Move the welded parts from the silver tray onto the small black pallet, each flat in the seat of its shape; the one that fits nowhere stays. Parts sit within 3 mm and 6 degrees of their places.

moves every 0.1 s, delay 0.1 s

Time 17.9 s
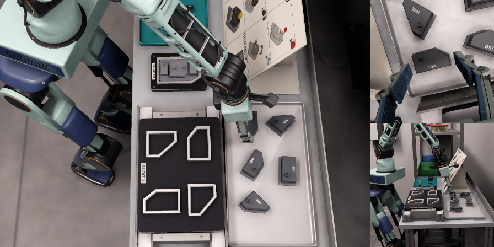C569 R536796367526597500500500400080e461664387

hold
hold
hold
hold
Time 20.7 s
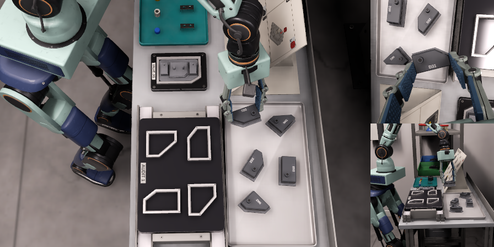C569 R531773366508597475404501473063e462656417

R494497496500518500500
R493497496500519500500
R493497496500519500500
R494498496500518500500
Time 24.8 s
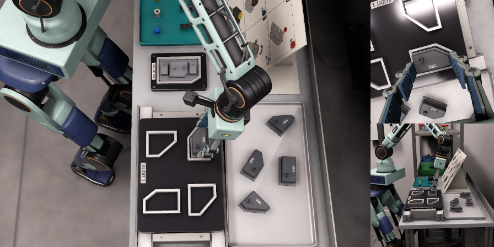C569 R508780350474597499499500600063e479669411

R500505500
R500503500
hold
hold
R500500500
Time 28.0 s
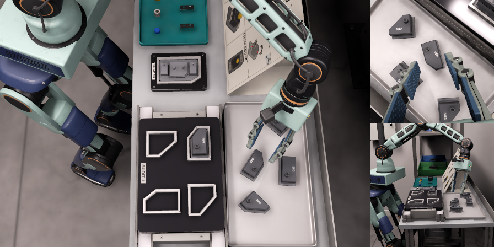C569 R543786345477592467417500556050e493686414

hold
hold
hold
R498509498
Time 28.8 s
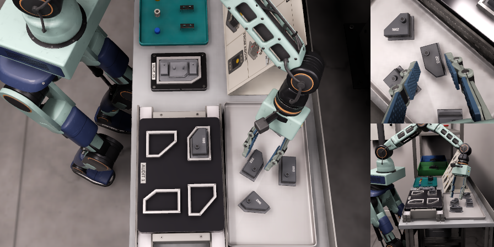C569 R541794343477592467417500555050e495688412

R498507497
R499504499
R500502500
hold
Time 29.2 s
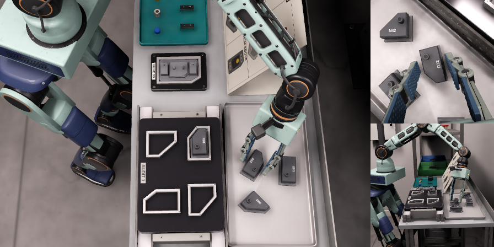C569 R541796342478592467417500555050e495689412

R500500500499500500474
hold
hold
hold
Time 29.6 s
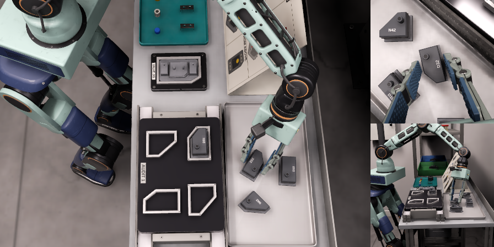C569 R541796342478591466417500555035e495689412

hold
hold
hold
hold
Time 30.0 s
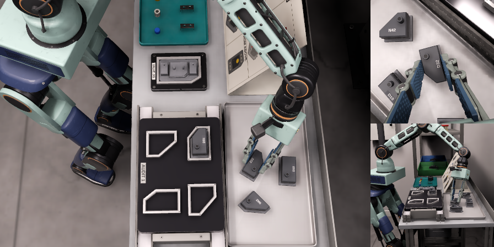C569 R541796342478591466417500555034e495689412

R500490500
R500480500500499500500
R500471500500492500500
R499467499500485500500
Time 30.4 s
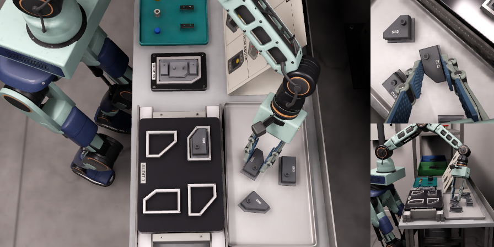C569 R541791342479591466415500553034e492684413

R497470499500482500500
R495475499500481500500
R493480498500481501500
R491481496500482501500
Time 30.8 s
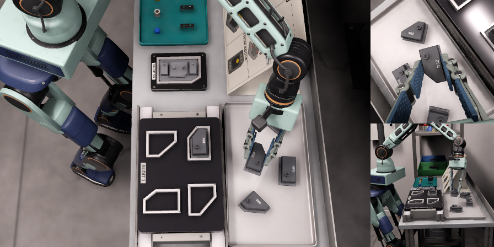C569 R539779341489591461404501528034e483672415

R488482494500481500500
R485484493501481500500
R483487492500482500500
R482490491500481500500
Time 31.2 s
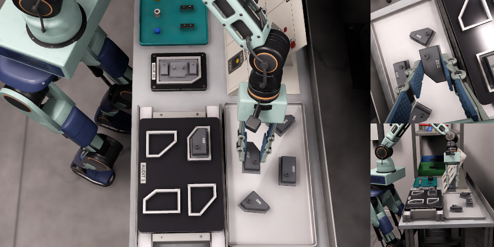C569 R533771338500592460400500500034e471662413

R480493492500481500500
R479495490500481500500
R479497490500481500500
R480499490500481501500
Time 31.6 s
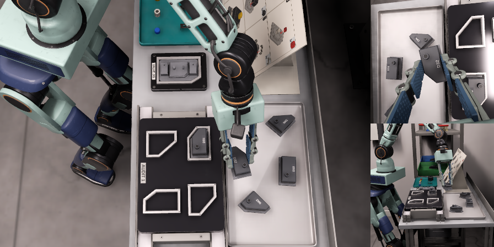C569 R525769335512591461404500471034e459656408

R480500490500481500500
R479500490500481500500
R478500490500481500500
R479500490500481500500
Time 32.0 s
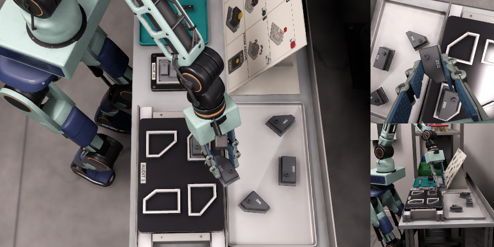C569 R516769331522591466417500445034e448652402

R480500490500481500500
R479500489500480501500
R479501489500480500500
R480501490501480500500
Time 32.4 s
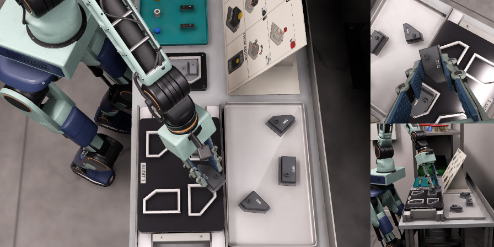C569 R507769326531592474436500423034e438651395

R479501490500480500500
R479501489500480500500
R479501490500481500500
R480502490500481500500
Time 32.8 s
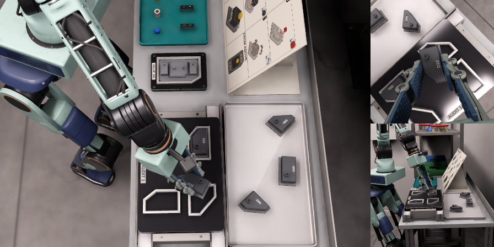C569 R498769322537592485461501408034e429652388

R480503490500480500500
R480504490500481500500
R477508488500482500500
R475512488500484500500
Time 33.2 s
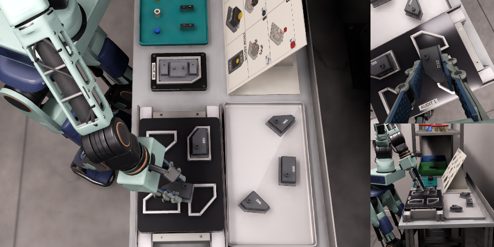C569 R489771318540591496489501401034e423656380

R482515492499489500500
R492515496
R498510499
R499504500500500501500
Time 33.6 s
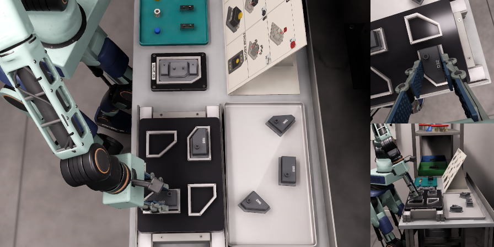C569 R483777315541591501502500400034e420659374

hold
hold
R500500500
R500502501
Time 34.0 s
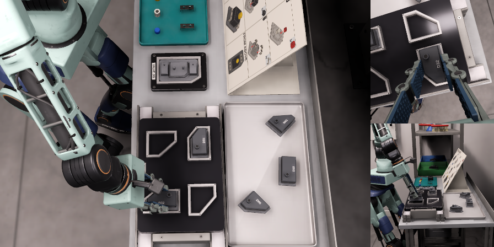C569 R483777315540592501502500400034e421659374

R500504501
R499505501500499500500
R499505501
R500505501
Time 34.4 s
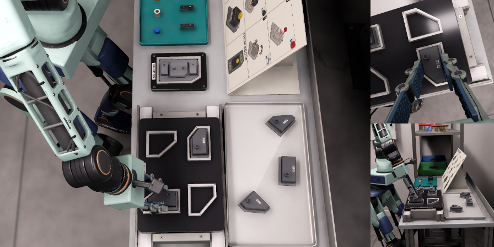C569 R482779315540592501503500400034e421660373

R500505501
R500504500
R500504500
R500505500
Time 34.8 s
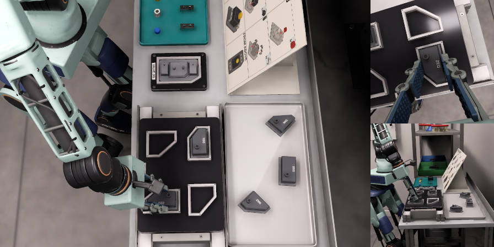C569 R482781316540592501503500400034e421660372

R500505500
hold
hold
R500500500
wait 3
R500500500500500500512
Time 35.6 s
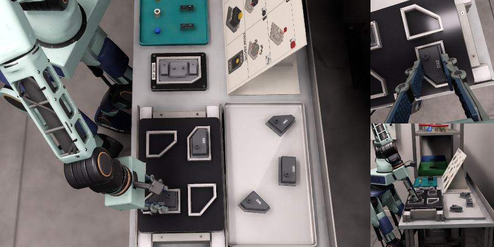C569 R482782316540592501503500400034e421661372

hold
hold
hold
hold
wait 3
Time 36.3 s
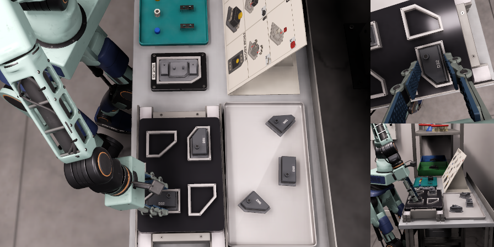C569 R482782316540592501503500400046e421661372

R499497500
R495490500
R496481503500499500514
R506471511500497500500
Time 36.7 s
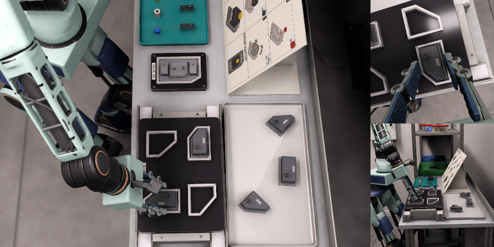C569 R481778316540592502503500400049e420659375

R521470520500494500500
R535480527500490500500
R545492529500487499500
R547498528500486499500
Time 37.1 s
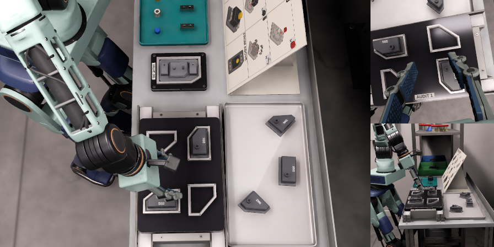C569 R495769326540592506517500401060e424655380

R547500529500485500500
R547500529501485500500
R548500529500486499500
R548500529500486499500
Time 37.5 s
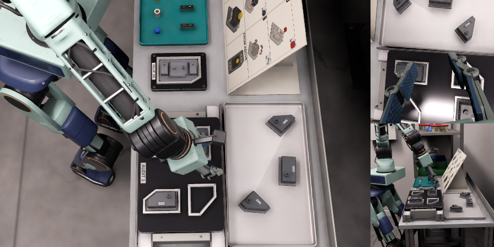C569 R515769338537592515538500407060e433659377

R548500530500486499500
R547502528500486499500
R546506529500486499500
R545514529500486499500
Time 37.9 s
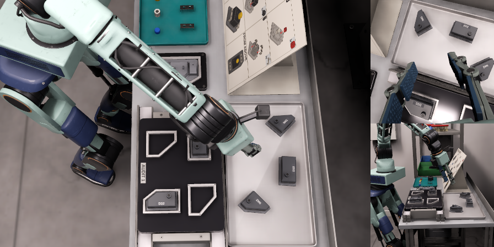C569 R536770351533591523557500418060e446665373

R539523527500487499500
R532532523500488499500
R522534517500492499500
R513528511500496499500
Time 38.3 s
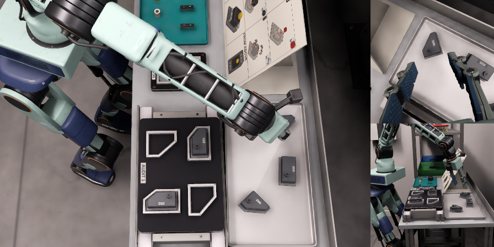C569 R550783361529591529571500429060e459676368

R505516506
R501507502500500499500
hold
hold
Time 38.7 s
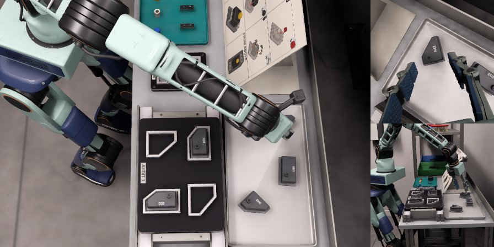C569 R552787363529591530571500430060e461678367

hold
R503509503
R505518506
R506520506
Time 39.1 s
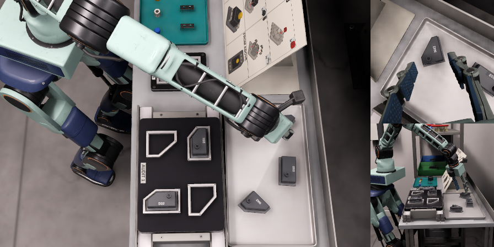C569 R553791364529591530571500430060e462680367

R504517505
R504512504
R502508503
R501503501
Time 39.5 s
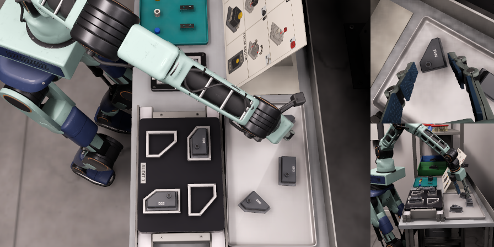C569 R555797366529591530572500430060e465683366

hold
hold
R500500500500499500474
hold
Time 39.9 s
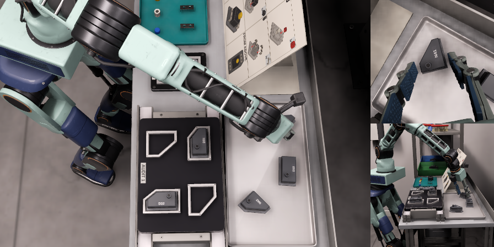C569 R554797366529591530572500430057e465683366

hold
hold
hold
hold
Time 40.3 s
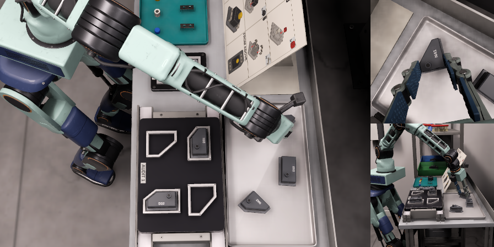C569 R554797366529591530572500431044e465684366

hold
hold
R500491500
R500481500500502500500
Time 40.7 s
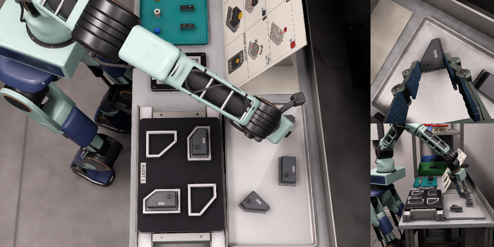C569 R555796366529591530572500431044e465683366

R498471500500508500500
R496467501500513500500
R495470499500516501500
R494476498500518501500
